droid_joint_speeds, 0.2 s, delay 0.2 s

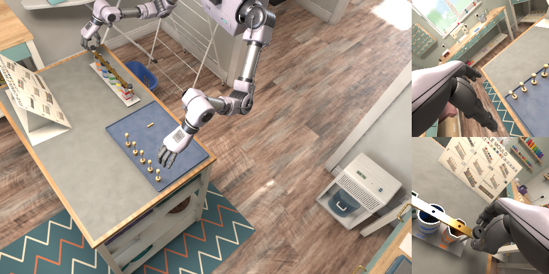R joints 11 33 93 32 -67 0, 537 -468 135, -1 -2 -100, 100 2 -1, 35, tips 15 21 124, 23 72 125, 5 71 125, -11 40 66, -27 37 59. L joints 32 28 98 28 -92 4, 592 425 292, 0 0 -100, -100 0 0, 96, tips 15 12 123, 26 -105 124, 5 -106 125, -16 -106 122, -40 -102 103. Torso joints 784. Base. Camera 930 944 1292, -40 -42 -82, -80 59 9

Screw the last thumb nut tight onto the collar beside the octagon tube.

[0.80, -0.05, -1.04, 0.86, -1.03, -2.38, 0.63, 0.000, 0.000, 0.000, 0.000, 0.000, 0.000, 0.000, 0.000, 0.000, 0.000, 0.000, 0.000, 0.000, 0.000, 0.000, 0.00, 0.00, 0.00, 0.00, 0.00, 0.00, 0.00, 0.000, 0.000, 0.000, 0.000, 0.000, 0.000, 0.000, 0.000, 0.000, 0.000, 0.000, 0.000, 0.000, 0.000, 0.000, 0.000, 0.000, 0.000, 0.00]
